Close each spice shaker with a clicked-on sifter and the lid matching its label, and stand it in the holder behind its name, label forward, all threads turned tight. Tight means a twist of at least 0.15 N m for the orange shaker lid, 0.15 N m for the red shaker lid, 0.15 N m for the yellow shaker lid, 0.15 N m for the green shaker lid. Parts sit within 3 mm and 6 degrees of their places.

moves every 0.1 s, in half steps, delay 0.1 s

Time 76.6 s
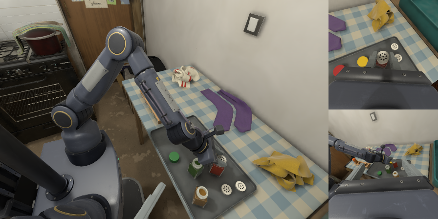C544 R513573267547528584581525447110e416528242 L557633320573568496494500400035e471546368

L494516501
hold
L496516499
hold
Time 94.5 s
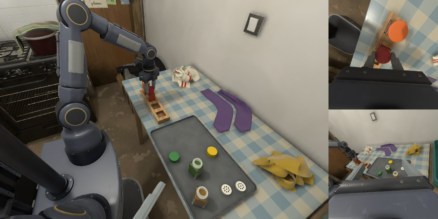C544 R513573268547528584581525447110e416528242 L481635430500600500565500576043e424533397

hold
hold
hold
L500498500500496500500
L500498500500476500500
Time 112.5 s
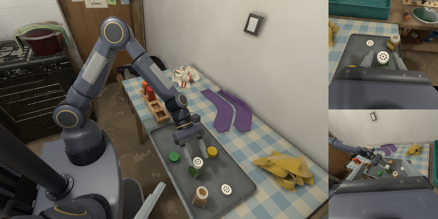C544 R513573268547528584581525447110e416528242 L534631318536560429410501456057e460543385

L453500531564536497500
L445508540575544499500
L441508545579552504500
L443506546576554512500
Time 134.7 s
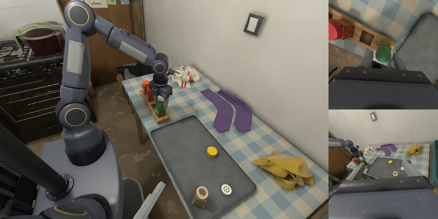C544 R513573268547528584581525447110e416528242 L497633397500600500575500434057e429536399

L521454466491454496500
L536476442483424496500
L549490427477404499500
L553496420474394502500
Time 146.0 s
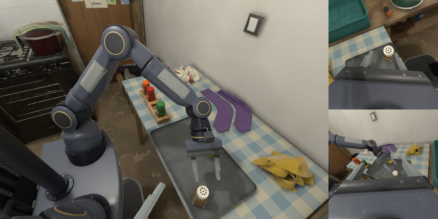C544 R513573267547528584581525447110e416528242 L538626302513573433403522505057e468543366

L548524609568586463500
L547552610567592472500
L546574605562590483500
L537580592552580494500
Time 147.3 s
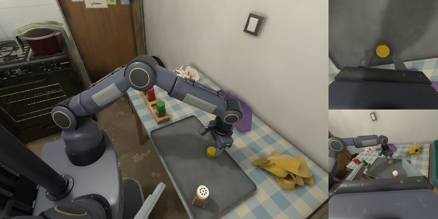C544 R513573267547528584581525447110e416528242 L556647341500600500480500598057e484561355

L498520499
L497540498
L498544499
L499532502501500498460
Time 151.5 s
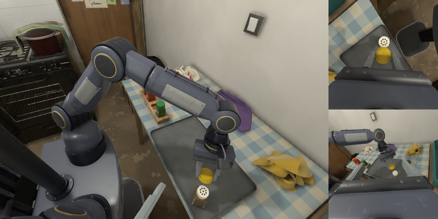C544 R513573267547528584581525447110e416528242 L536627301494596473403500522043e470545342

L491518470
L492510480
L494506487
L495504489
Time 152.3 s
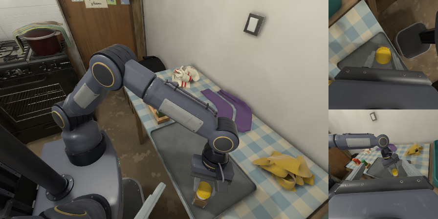C544 R513573267547528584581525447110e416528242 L534632292495597477403500522043e470547336

L499506502532500492500
L498506503521500494500
L498508503511500498500
L498510506
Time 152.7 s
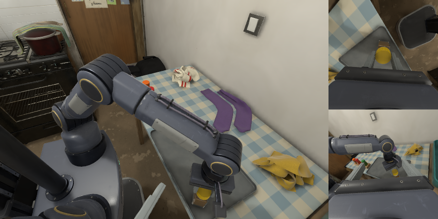C544 R513573267547528584581525447110e416528242 L534633292500600498403500523043e467548325

L498514503
L498514503
L497512501500504500500
L497510501500526500500
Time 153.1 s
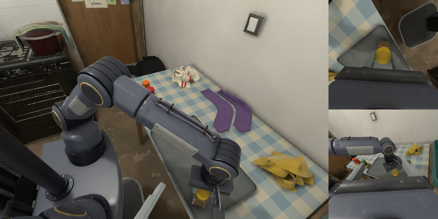C544 R513573267547528584581525447110e416528242 L534636293500600500403500523043e468549324

L497510501500552500500
L497512501500580500500
L497512501500598500500
L499512502500606500500
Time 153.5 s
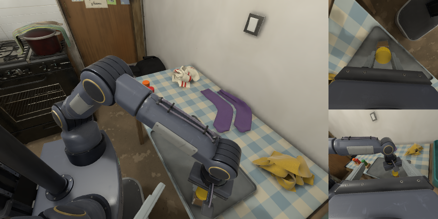C544 R513573267547528584581525447110e416528242 L534636293500600500416500554043e469550327

L499512502500610500500
L497512501500610500500
L497512501500608500500
L497512501500608500500
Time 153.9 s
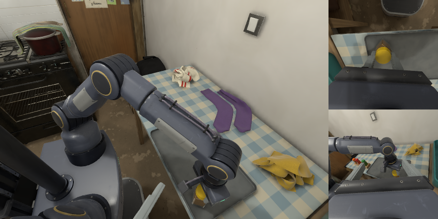C544 R513573267547528584581525447110e416528242 L534636293500600501478500598043e472550332

L499512502499610502500
L499512502499610502500
L497512501500608500500
L497512501500608500500
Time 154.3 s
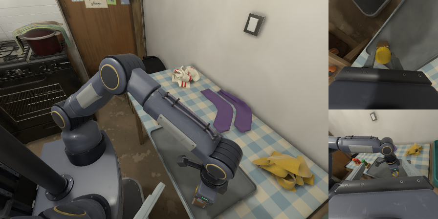C544 R513573267547528584581525447110e416528242 L534636293500600500554500584043e475552338

L497512501500610500500
L497512501500608500500
L497512501500610500500
L497512501502610501500
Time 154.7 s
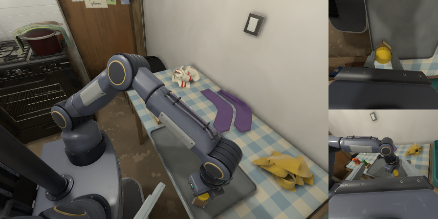C544 R513573267547528584581525447110e416528242 L534636293501600500597499522043e477554342

L497512501502610501500
L497512501500608500500
L497512501500606500500
L497512501502610501500
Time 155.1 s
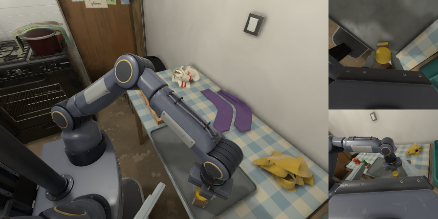C544 R513573267547528584581525447110e416528242 L534636293501600500585500447043e480556346

L497512501502608501500
L497512501500610500500
L497512501500606500500
L497512501500592500500
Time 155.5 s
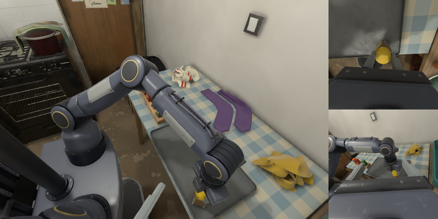C544 R513573267547528584581525447110e416528242 L534636293500600500522500402043e483560350

L497512501500572500500
L497512501500542500500
L497512501500518500500
hold
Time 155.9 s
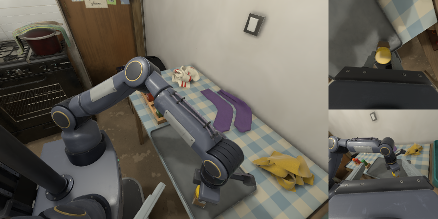C544 R513573267547528584581525447110e416528242 L534636293500600500471500404043e484562352

hold
L496502502
L496488507500498500500
L489458524503488499500
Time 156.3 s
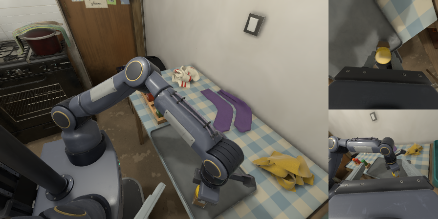C544 R513573267547528584581525447110e416528242 L534636293500600500469500405043e484562352

L480426544503476499500
L467408574501458498500
L461406599502444497500
L456408610504438498500e428434575
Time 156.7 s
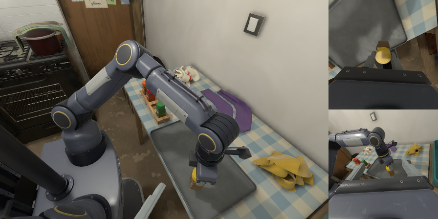C544 R513573267547528584581525447110e416528242 L529621304501600501492501400043e478553359

L453416613504438498500
L454432616504436498500
L454448616504436498500
L454468616502436497500
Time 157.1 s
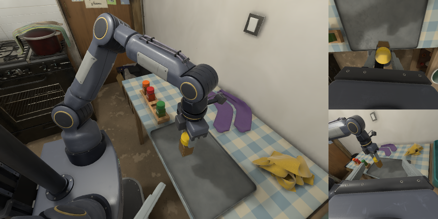C544 R513573267547528584581525447110e416528242 L520606328502600504537503407043e461540374

L453486613503436495500
L452494615503436495500
L455496612503438495500
L455498612503438495500
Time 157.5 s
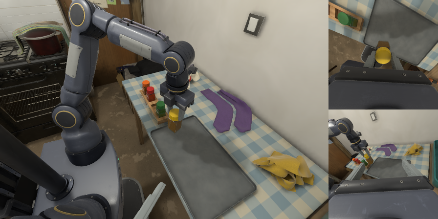C544 R513573267547528584581525447110e416528242 L511603352503600507575502434043e443532383

L455498612502438494500
L455496612503438492500
L455496612503438492500
L455498612503438492500
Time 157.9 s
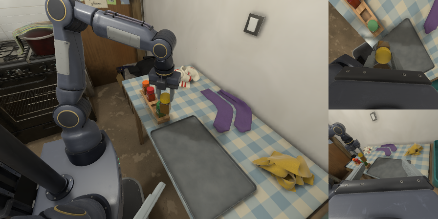C544 R513573268547528584581525447110e416528242 L501603376504599510597499474043e426529387

L453500613503436492500
L459500605501440491500
L461506599501444491500
L468526580502456494500
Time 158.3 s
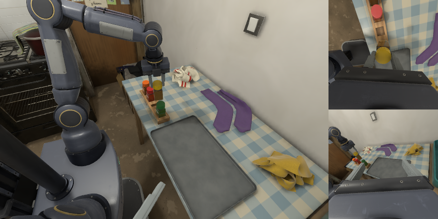C544 R513573268547528584581525447110e416528242 L492603399505599513598492520043e414527386

L474548560503468495500
L486568536502480497500
L492576516
L497568505500498500500
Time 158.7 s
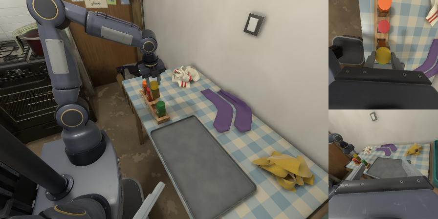C544 R513573268547528584581525447110e416528242 L488615411505599515591489540043e413528387

L498552499
L499530497
L498514499
L498504499
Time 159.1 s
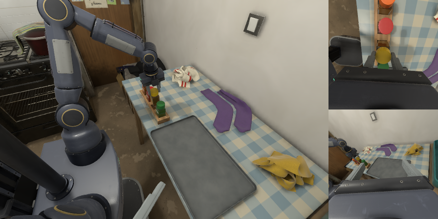C544 R513573268547528584581525447110e416528242 L488625411505599515591489541043e418529389

hold
hold
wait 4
L499498497
hold
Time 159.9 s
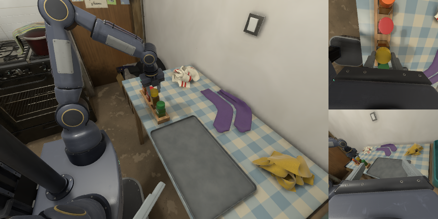C544 R513573268547528584581525447110e416528242 L488625411505599515591489540043e418529390

hold
hold
L500508500
L498518499
L498518499
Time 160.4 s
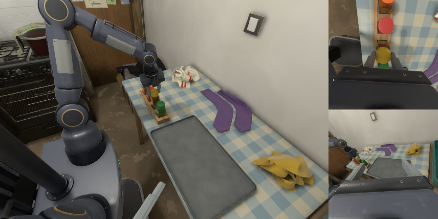C544 R513573268547528584581525447110e416528242 L488626411505599515591489540043e418529390

L499512497
L498506496
L498502496
L496500495
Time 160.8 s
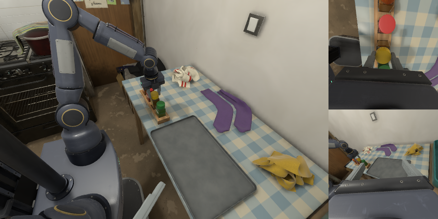C544 R513573268547528584581525447110e416528242 L488630410505599515591489540043e420530391

hold
L499500502493500503500
L502500508485500504500
L502504511481500507500
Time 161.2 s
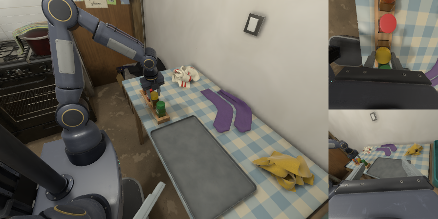C544 R513573268547528584581525447110e416528242 L488630410505599513591490541043e420530391

L502506511482500505500
L502508508488500504500
L501510506493500503500
L501506503
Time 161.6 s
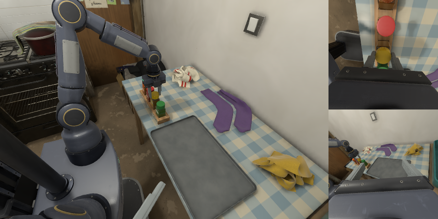C544 R513573268547528584581525447110e416528242 L489631413501600501591499541043e424532394

hold
hold
L500504500
L500512500
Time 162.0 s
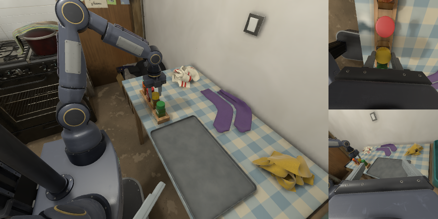C544 R513573268547528584581525447110e416528242 L489633413500600500591500541043e425533395

L498512499
L498506499500500500514
hold
L498500499
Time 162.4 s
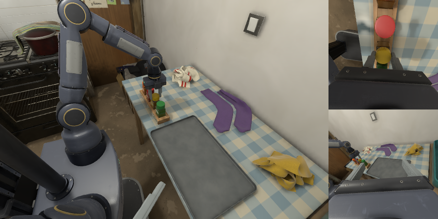C544 R513573268547528584581525447110e416528242 L489635413500600500591500541043e426533396

hold
hold
hold
L498498499500496500500
L498498499500474500500
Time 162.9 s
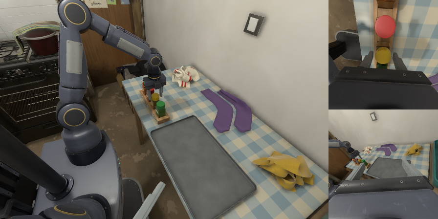C544 R513573268547528584581525447110e416528242 L489635413500600500591500541057e426533396

L498498499500450500500
L497500501500424500500
L498500499501408498500
L498498499500398500500
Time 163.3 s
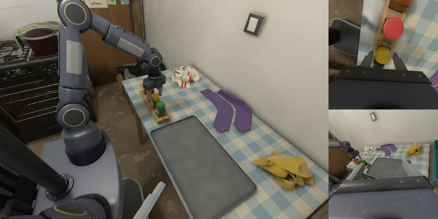C544 R513573268547528584581525447110e416528242 L489635413500600500572500569057e426533395

L498498499500398500500
L498498499500396500500
L498500499500396500500
L498498499500396500500
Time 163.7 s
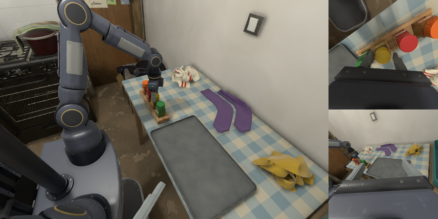C544 R513573268547528584581525447110e416528242 L489635413500600500506500600057e428532392

L498498499500396500500
L498498499500398500500
L498500499500396500500
L498500499501398498500
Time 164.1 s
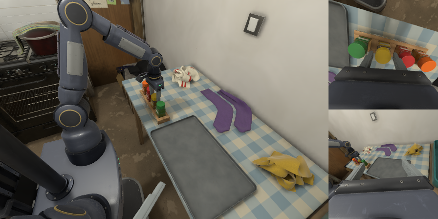C544 R513573268547528584581525447110e416528242 L489635413500600500435500576057e429531390

L498498499501398498500
L499498497500398500500
L500498500500398500500
L500500500500396500500
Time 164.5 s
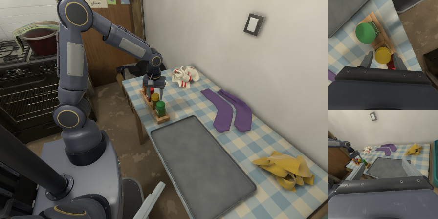C544 R513573268547528584581525447110e416528242 L489635413500600500401500512057e431530387

L498498499500398500500
L498498499500396500500
L498498499501400498500
L500500500501418498500
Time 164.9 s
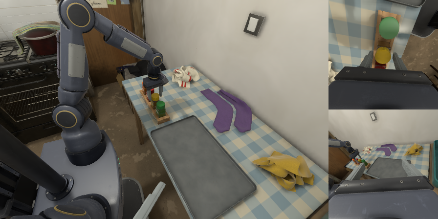C544 R513573268547528584581525447110e416528242 L489635413500600500421500439057e433529384

L500500500500436500460
L500498500500464500460
L498498499500488500460
hold
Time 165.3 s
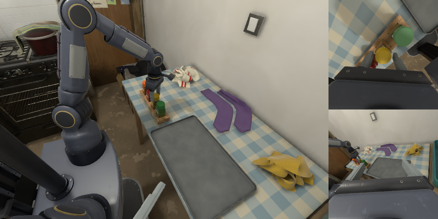C544 R513573268547528584581525447110e416528242 L489635413500600500457500410057e435529382

L498500499500500500460
L498500499500500500460
L498500499500506500490
L498502499500528500490
